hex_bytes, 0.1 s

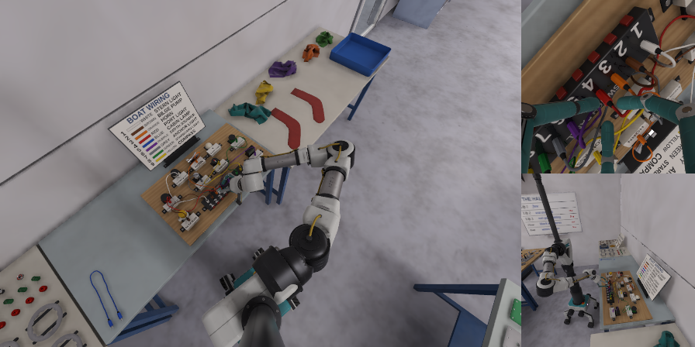R -202 1022 453, -59 76 27, -70 -65 30, 24, tips 0 -18 199, 16 9 199, -16 9 199. Base. Camera 1098, 0 89 46, 100 0 0

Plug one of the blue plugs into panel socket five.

80586378F81C7E9810DC7800800800800800800800800800800800800
